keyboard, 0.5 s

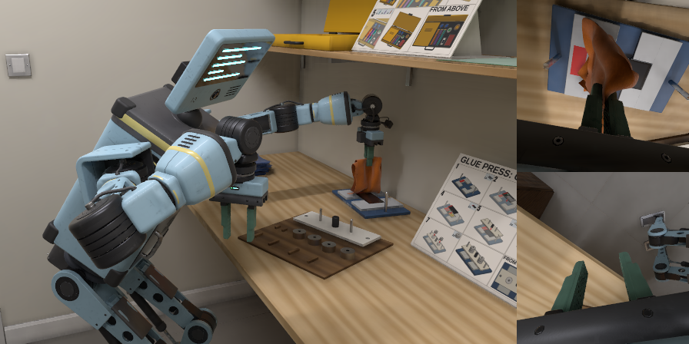R -39 412 948, -1 100 0, -96 -1 28, 40. L 397 467 1719, 1 100 -1, 26 -1 -96, 4. Base. Camera 613, 0 28 96, 100 0 0

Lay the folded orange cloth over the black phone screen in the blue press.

L> d11 f51 s46 x4
